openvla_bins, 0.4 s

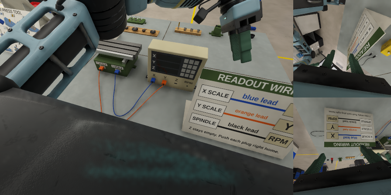R 485 14 201, -2 6 100, -100 4 -2, 110. L 258 -112 337, 33 90 28, 27 -37 89, 45. Base. Head 18 54. Camera 574, 0 -60 -80

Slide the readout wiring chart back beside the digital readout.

128 128 128 128 128 128 255 128 128 128 128 128 128 104 154 97 128 128 128
